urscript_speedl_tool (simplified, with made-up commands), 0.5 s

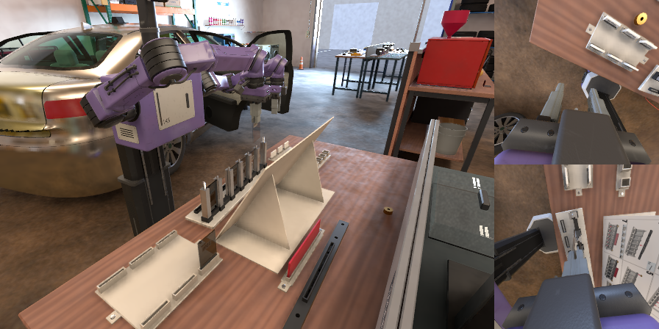R 31 296 964, 4 100 8, 88 0 -48, 3. L 139 356 1303, 0 100 0, -33 0 -94, 46. Base. Camera 537, 0 45 89, 100 1 0

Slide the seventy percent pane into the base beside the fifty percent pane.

right: speedl(in_tool([0.020, 0.000, 0.007, 0.00, 0.01, 0.00]), a=5)
right: rq_move(255)
left: speedl(in_tool([0.000, 0.000, 0.000, 0.00, 0.00, 0.00]), a=5)
left: rq_move(131)
set_base([0.000, 0.000, 0.000])
